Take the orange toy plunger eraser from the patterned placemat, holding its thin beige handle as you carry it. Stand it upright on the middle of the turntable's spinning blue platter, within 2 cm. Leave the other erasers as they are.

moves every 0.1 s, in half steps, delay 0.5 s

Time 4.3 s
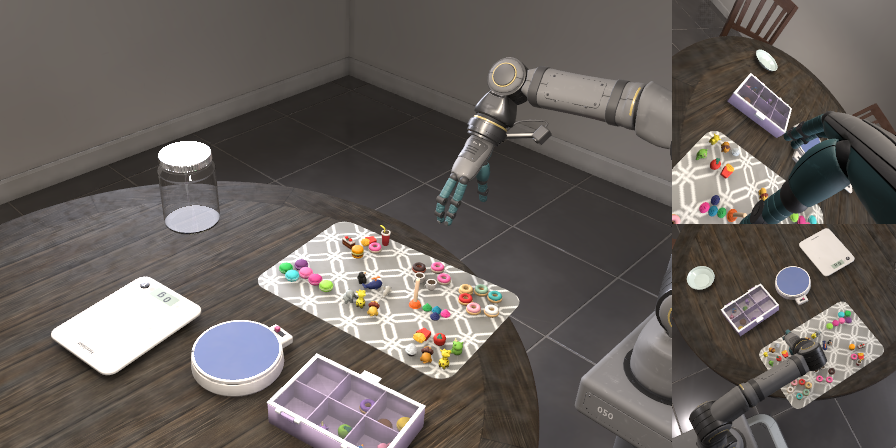C534 R552671518500600500427500431081t513490603i518589604m503590605e630626489

R499500498
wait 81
R494506511495504498500t500505501i500495501m500495500
R488512523487510495500t500510501i500490501m500489500
R483522538477518492500t500511501i500487501m500488500
R478530546469524489500t500512500i500489500m500488500
R478536551465528489500t500511500i500489500m500488500
R478540555462530488500t500511500i500490500m500488500
R477544553460530489500t500504500i500499500m500499500
R479546552460530487500t501513498i500493499m500497499
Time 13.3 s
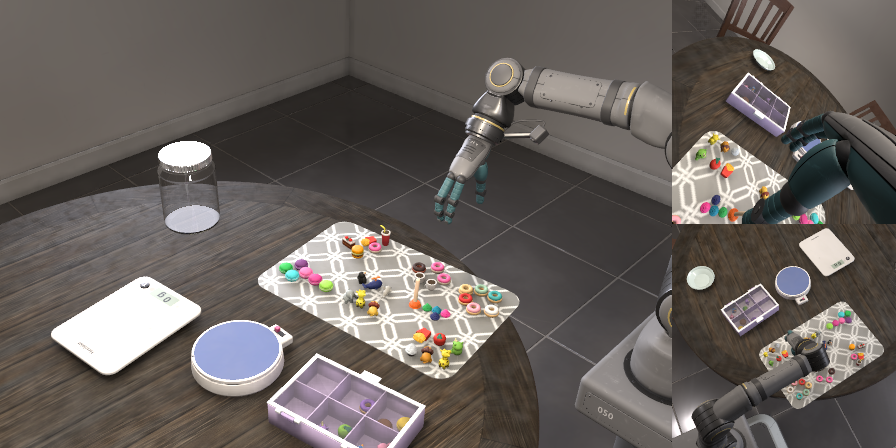C534 R551672520501600496425498433072t513497605i518581606m503582605e628627490

R481550552460530487500t500503500i500496500m500496500
R482550549461528486500t500503500i500496500
R481552547462528488500t500504500i500496500m500499500
R483552546462530488500t501516497i500489498m500496499
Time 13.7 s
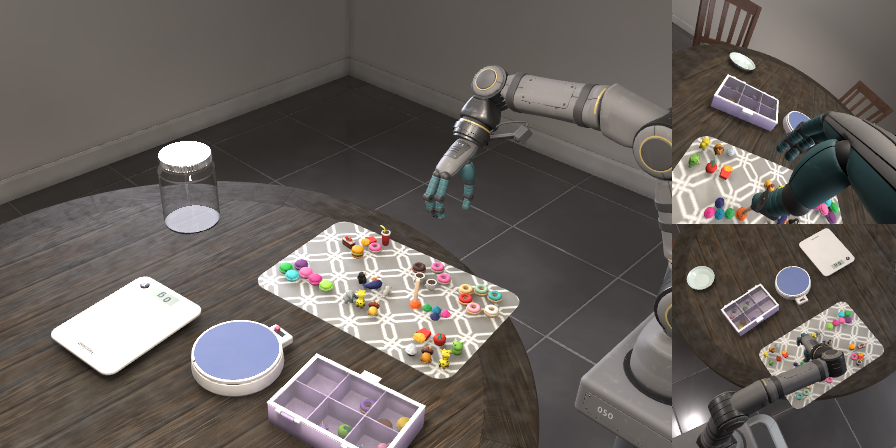C534 R548677527506597477416492446045t513510605i518567606m503567605e620630497

R482554545462530488500t500499500i500501500m500499500
R486556543462530488500i500504500
R485558541462530488500
R486558539462530488500
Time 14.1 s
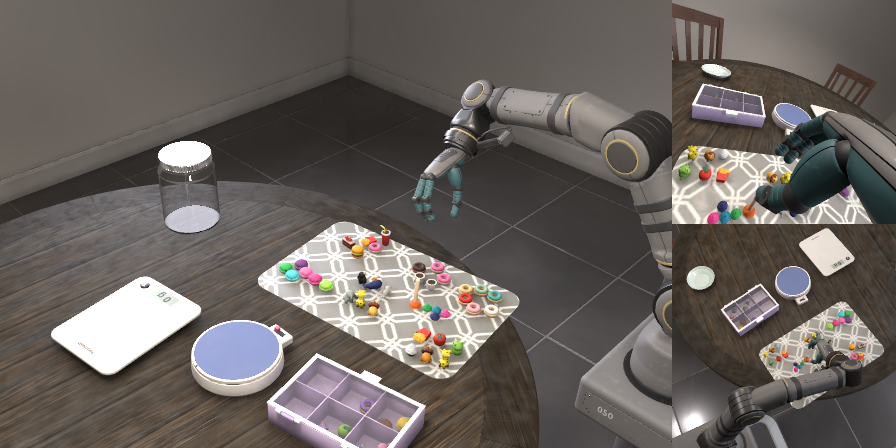C534 R545685535507589455408488463036t513515604i518563605m503564605e612636506

R486560534462530488500
R487562531462530488500
R487564525462528488500
R489562520464528487500
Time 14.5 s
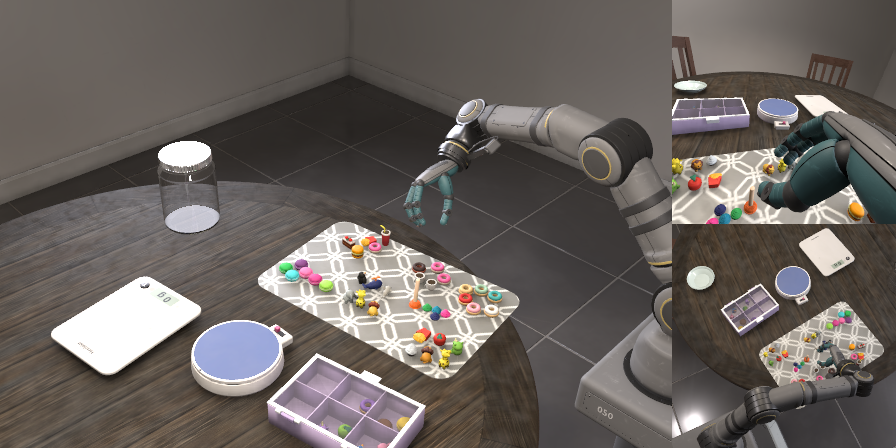C534 R543693542504577436403489481032t513518604i518562605m504563605e607643514

R491556510470522491500
R494548502480516493500
R497532497488510497500
hold
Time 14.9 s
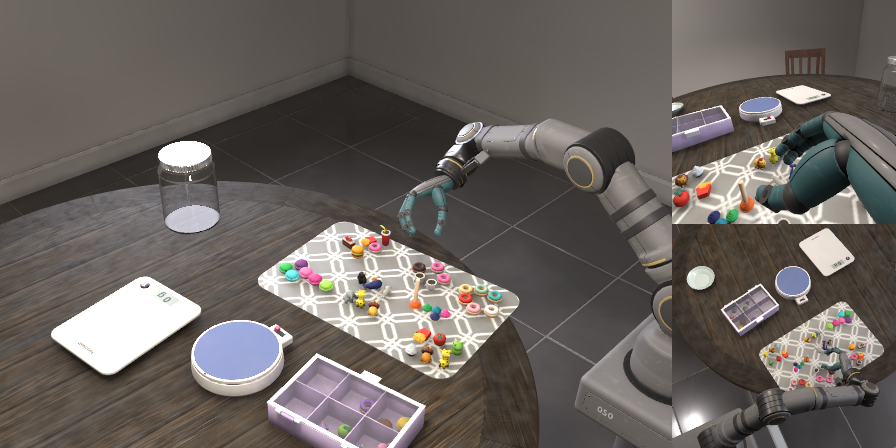C534 R540702547496561421400493499035t513516604i518563605m504563605e605651521

hold
hold
hold
hold
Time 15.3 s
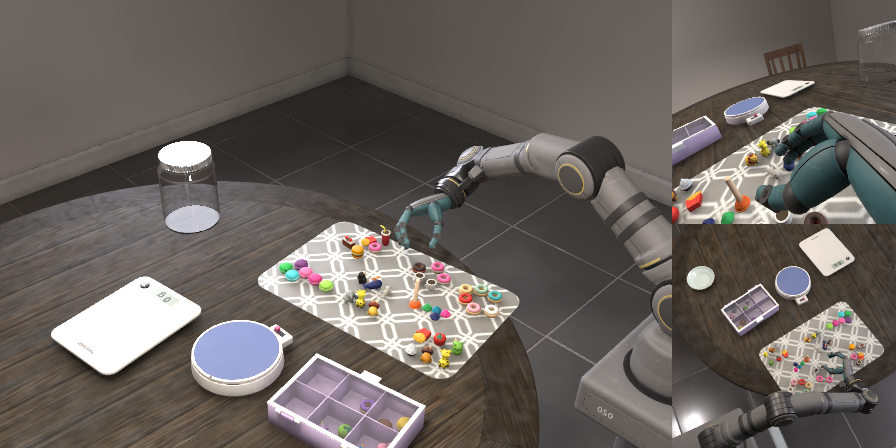C534 R539711549489548413401499511035t513516604i518563605m504563605e603657526

hold
hold
R498498496
hold
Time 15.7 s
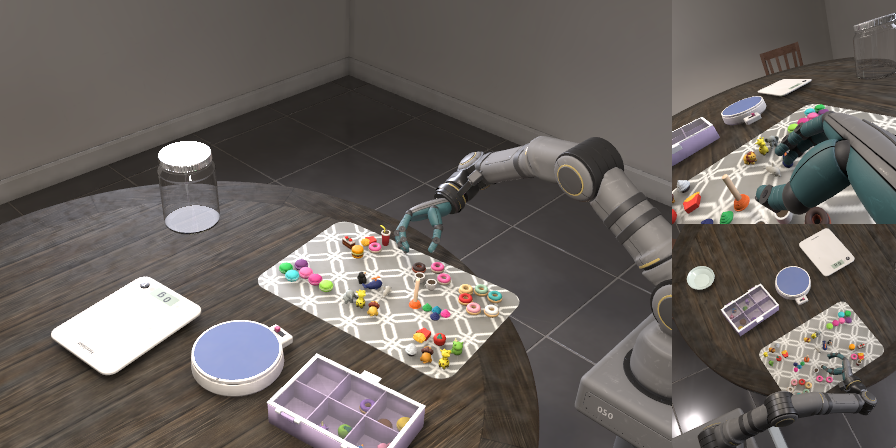C534 R539712549488547412401500513035t513516604i518563605m504563605e603657526

hold
hold
hold
hold
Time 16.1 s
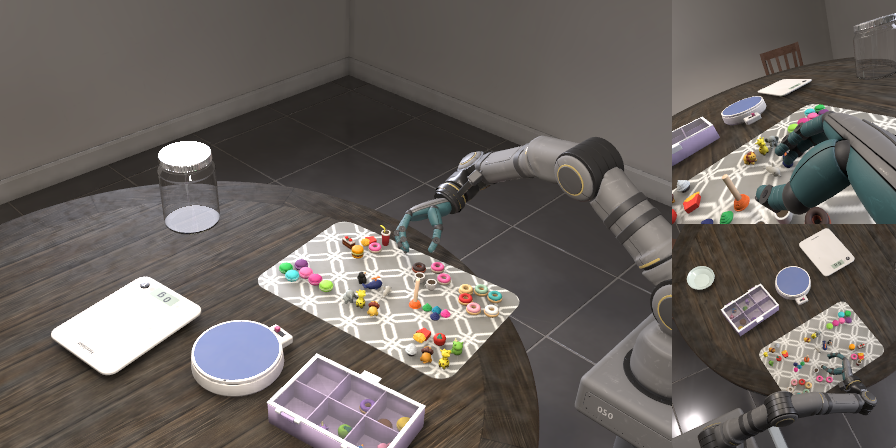C534 R539712549488547412401500513035t513516604i518563605m504563605e603657526

hold
hold
hold
hold
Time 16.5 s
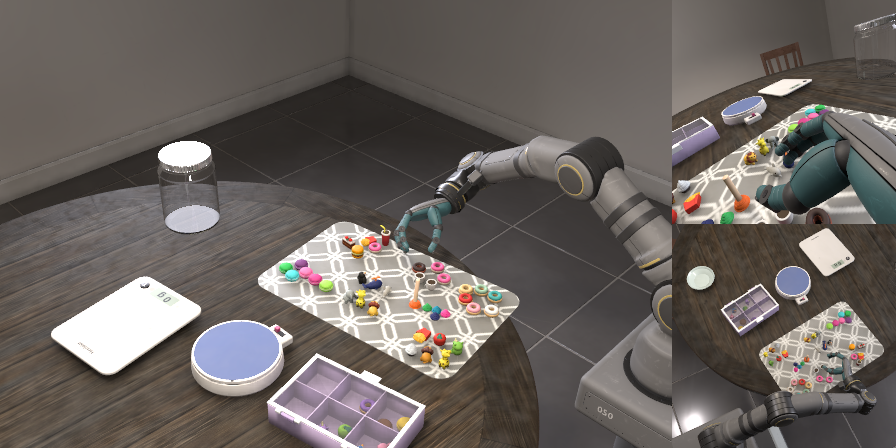C534 R539712549488547412401500513035t513516604i518563605m504563605e603657526

hold
R498508479
R498516460t500503500i500498500m500497500
R494528431t500505500i500496500m500495500
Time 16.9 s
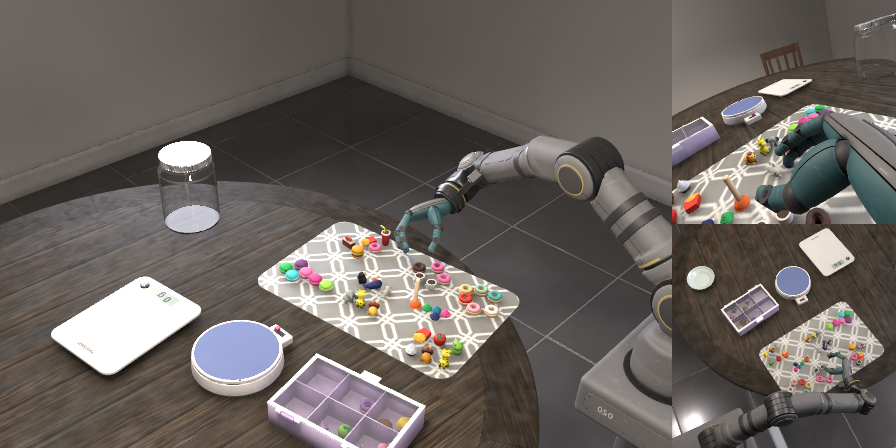C534 R539712549488547412401500513035t513516604i518563605m504563605e603657526

R492532416502498499500t500505500i500496500m500495500
R491530419t500504500i500496500m500495500
R492522431t500504500i500496500m500496500
R496514450i500496500m500497500
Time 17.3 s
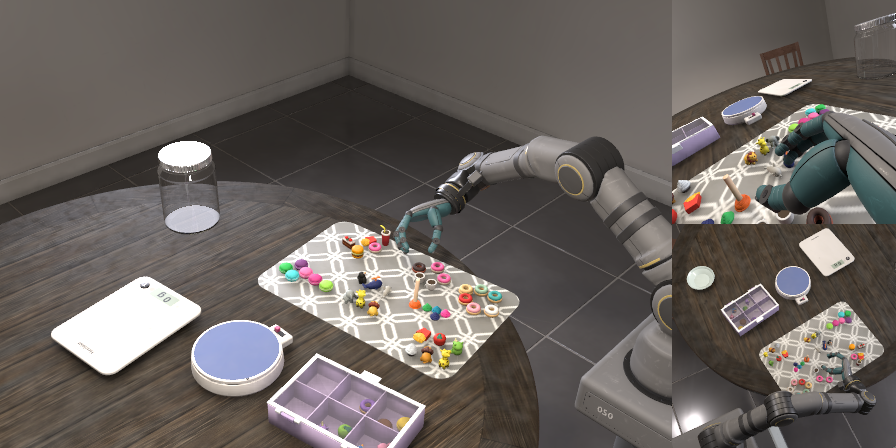C534 R538713548488547412401500513035t513516604i518563605m504563605e603657526

R497506462t500501500i500499500m500499500
R497502477t500504499i500498499m500498499
Rt499500500i500501500m500499500
Rt500503499i500498500m500499500
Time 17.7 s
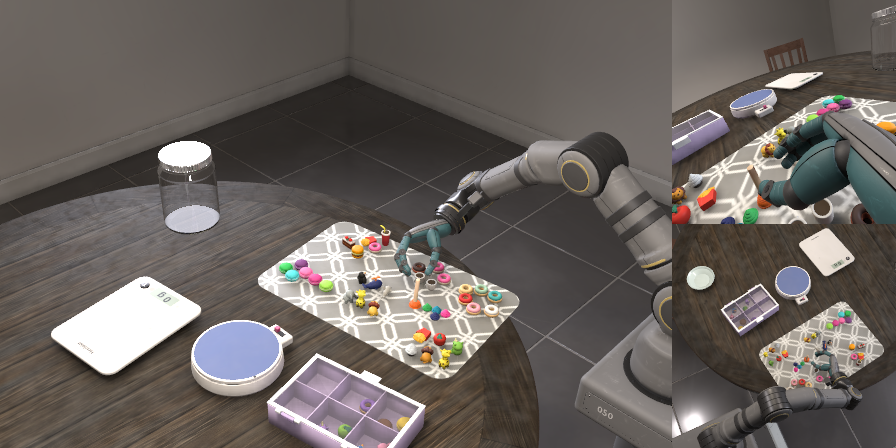C534 R537717536489547412401500513024t513521604i518558605m504557605e602653521

Rt500500501i500500501m500499501
Rt500503500i500497500m500495500
Ri500496500
Rt500504500i500496500m500494500
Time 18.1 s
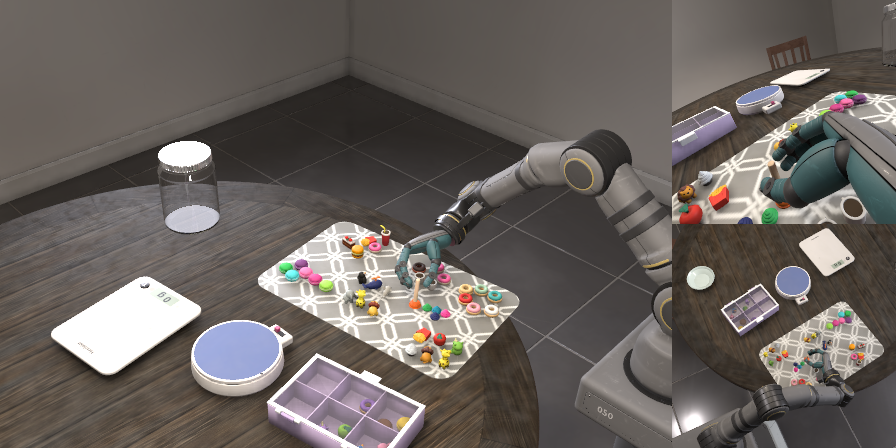C534 R537719530489547413401500512018t513524604i518555604m504554605e602650519

Ri500496500m500495500
Rt500503500i500496500m500495500
Rt500504500i500496500m500495500
Rt500502500i500495500m500499500
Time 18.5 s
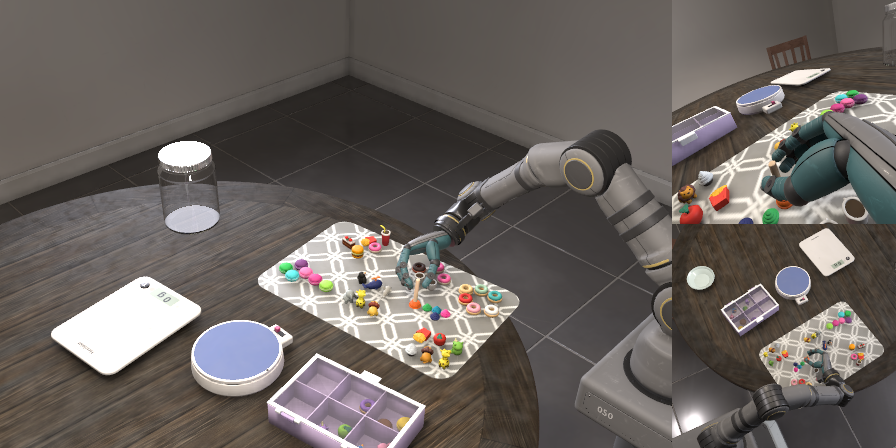C534 R537719530489547413401500512014t513526604i518554605m504551605e602650519

Rt500499500i500495500
hold
Rt500506499i500498499m500497499
Rt500508498
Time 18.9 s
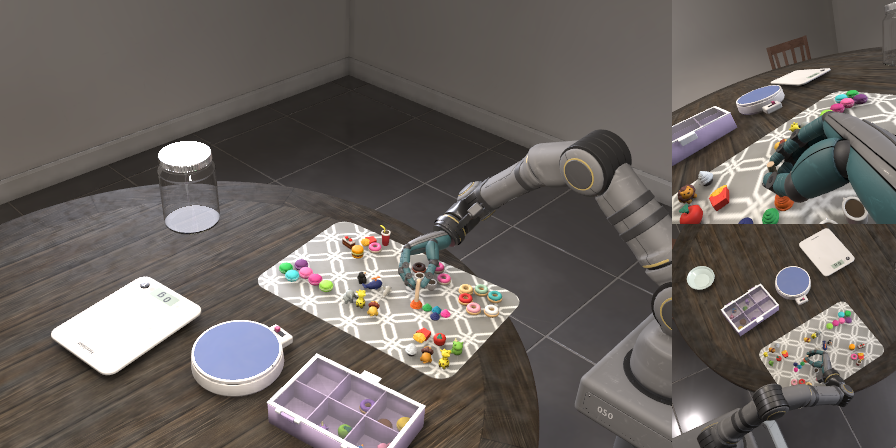C534 R537719530489547413401500512006t513529604i518549605m504546606e602650519

R499498498m500497499
R499490498
R499478498t500505499
R499460498t500504499i499497499
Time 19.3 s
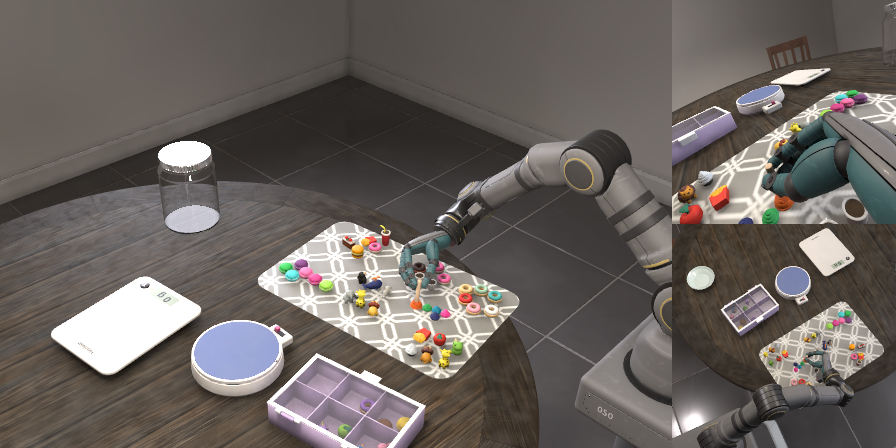C534 R537719530489547413401500512005t513527605i518545606m504545606e602650519

R499446498
R499444498
R499452498
R499468498
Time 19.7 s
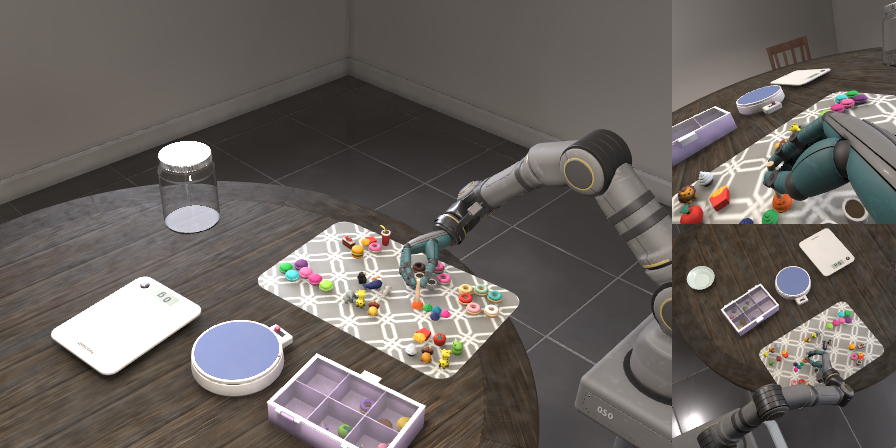C534 R537718530489547413401500512003t513530604i518547606m503544606e602650518

hold
hold
hold
hold
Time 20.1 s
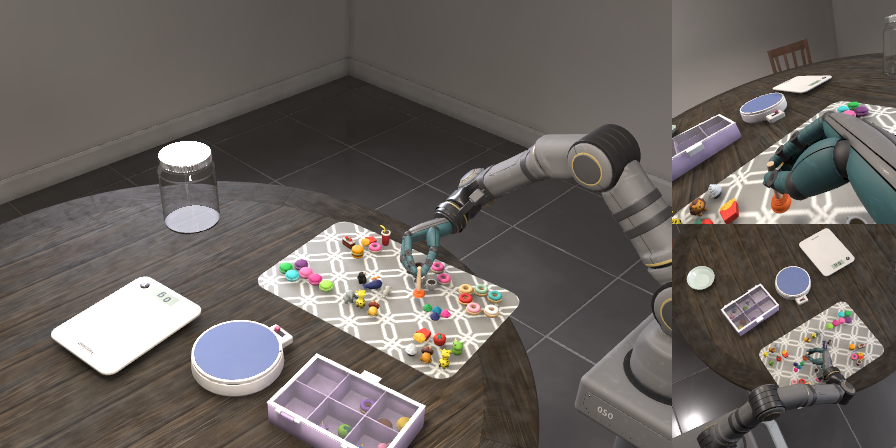C534 R537711530489547413401500512003t513530605i517547606m503544605e604647516

hold
hold
hold
hold
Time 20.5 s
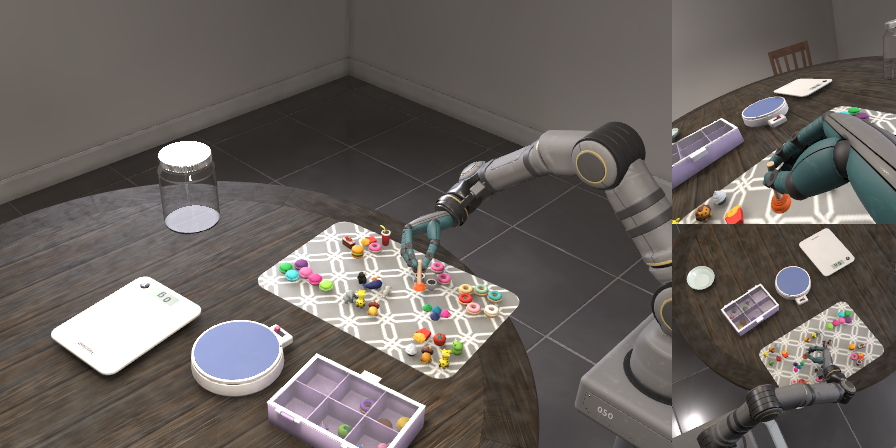C534 R537708530489547413401500512003t513530605i517547606m503544605e605645515

hold
hold
hold
hold
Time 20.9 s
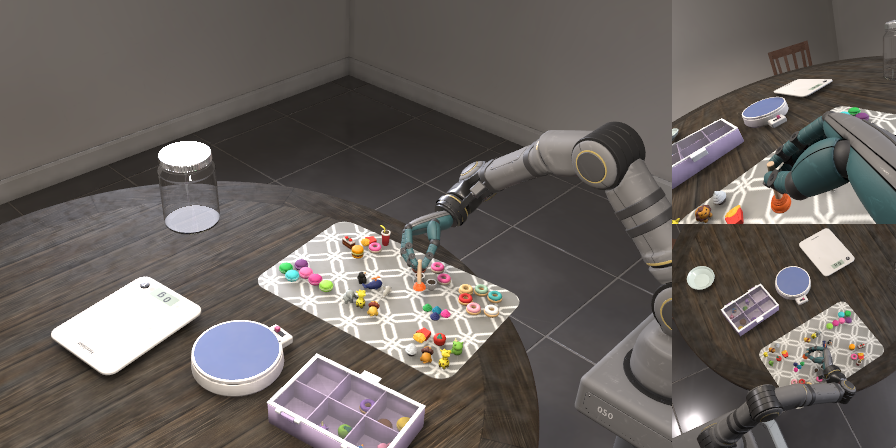C534 R537708530489547413401500512003t513530605i517547606m503544605e605645515

hold
hold
hold
hold
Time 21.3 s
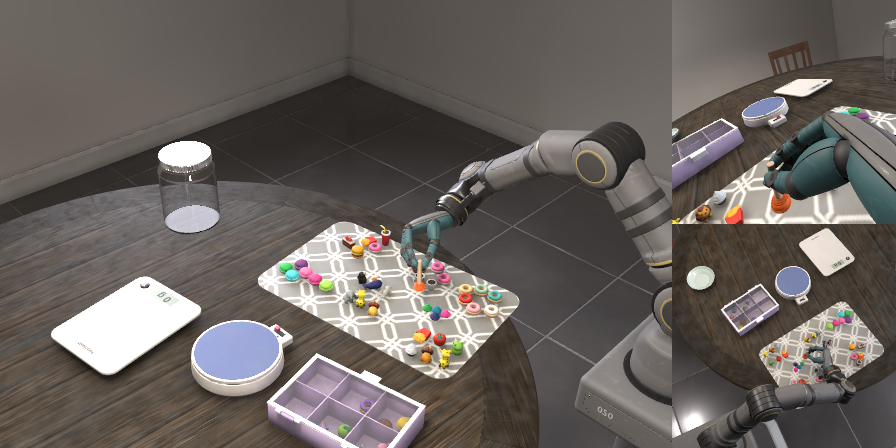C534 R537708530489547413401500512003t513530605i517547606m503544605e605645515

hold
hold
R483488490502504499500
R461478480502508499500
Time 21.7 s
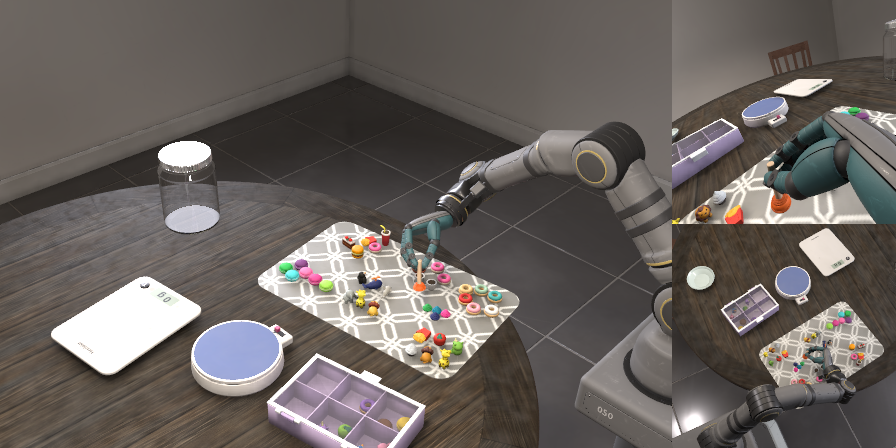C534 R537708530489547413401500512003t513530605i517547606m503544605e605645515

R430468463504512500500
R406464449505514502500
R386466438505518502500
R378468433505520502500
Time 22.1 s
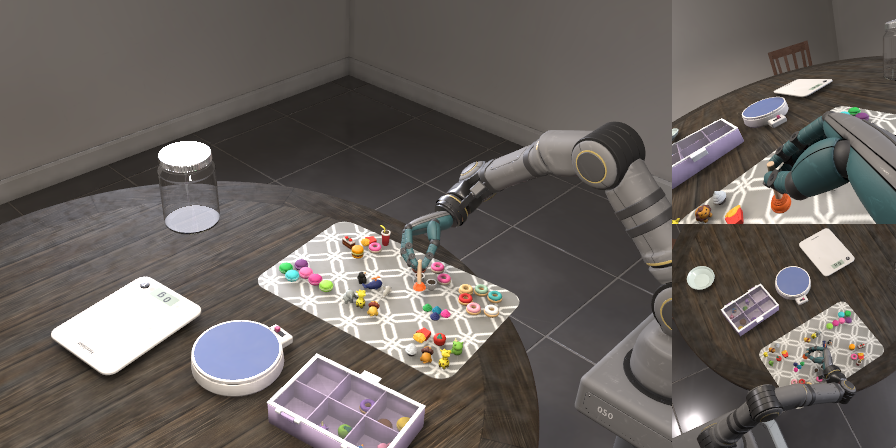C534 R537708530489547413401500512003t513530605i517547606m503544605e605645515

R372474431505520502500t500505498i500496498
R370478429508520503500t500506498
R370484429508520503500
R370488429508522503500i500496499
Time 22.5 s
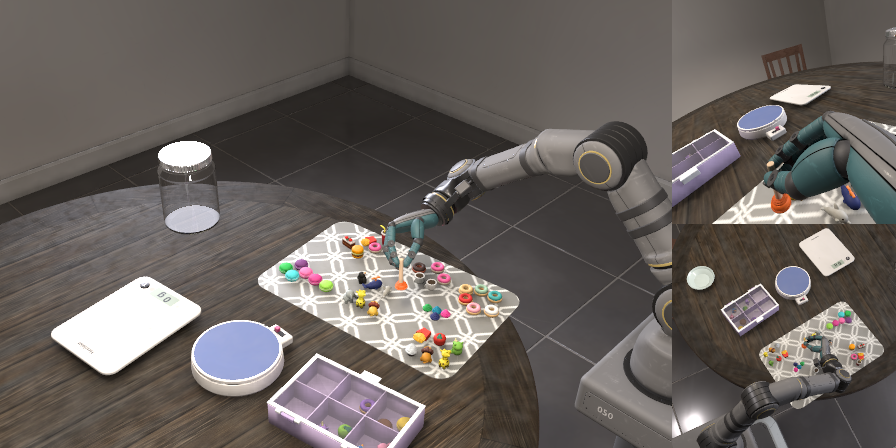C534 R526703524484549414402499518003t513530605i517547606m503544605e605643512

R370490429505522502500
R370494429505522502500
R369500428505522502500
R370506429508520503500
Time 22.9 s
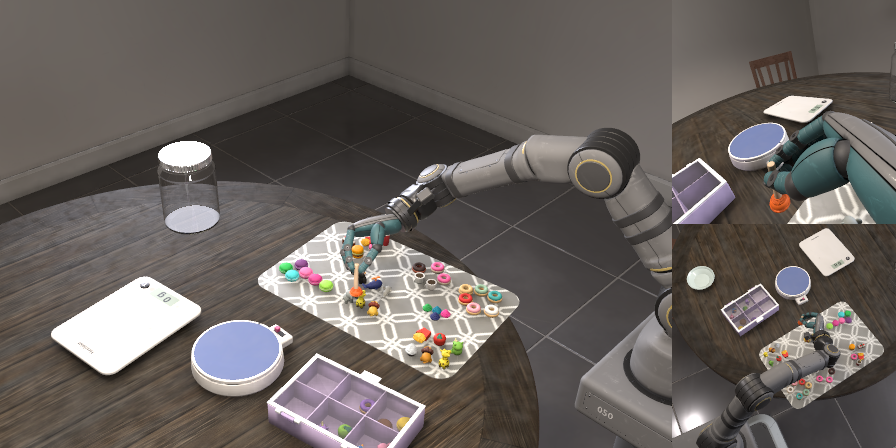C534 R505699514475552418404498528002t513530604i517546605m503544605e600643506

R373520432506518504500
R383532439505514502500
R411546453
R440552467
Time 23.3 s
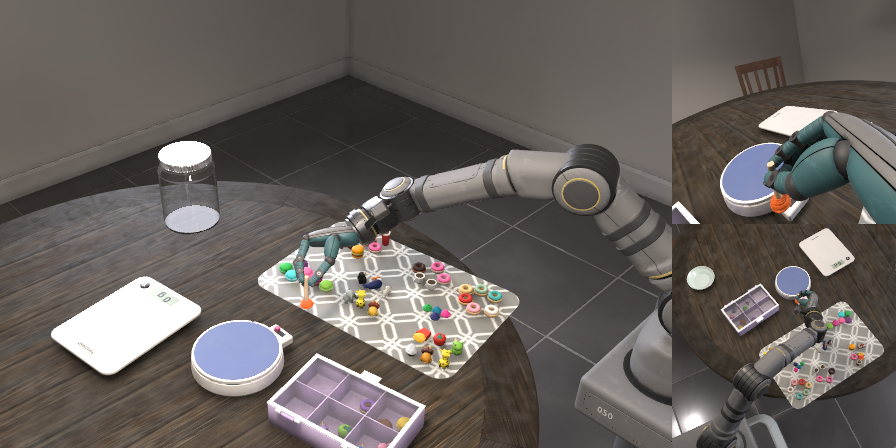C534 R484697503465554423408496539002t513530604i518546605m503544605e593647501

R469550483501502502500
R485540491
R494524496
hold
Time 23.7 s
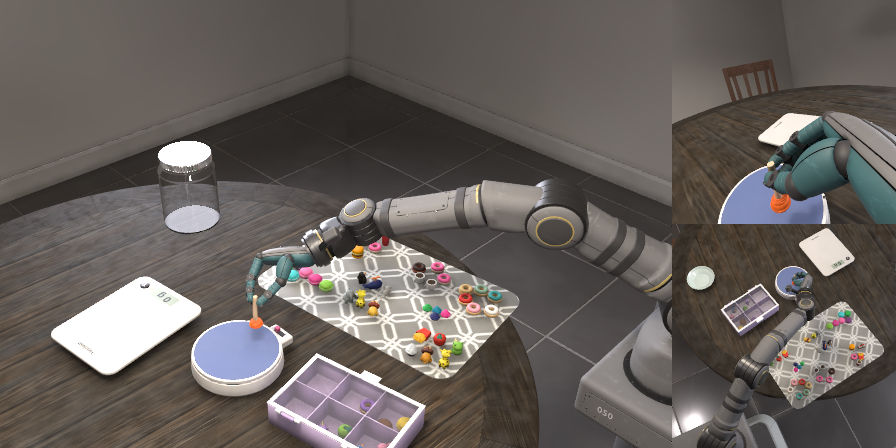C534 R464701493458556428412494546002t513530604i518546605m503544605e583659495

hold
hold
hold
hold
